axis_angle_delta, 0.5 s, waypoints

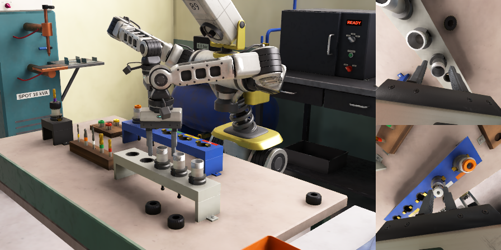R 319 -89 164, 0 0 -100, -46 -89 0, 24. L 523 249 132, 0 0 -100, 74 -67 0, 53. Base. Camera 1236 1234 561, -61 -74 -28, -77 63 0

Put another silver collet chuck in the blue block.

right position: 0.0 0.0 -0.7; rotation: -0.03 -1.00 0.00 0.2; gripper: 0.0
left position: 0.1 0.1 -0.9; rotation: -0.08 -0.08 -0.99 0.7; gripper: 2.1
base: 0.1 0.0 0.0
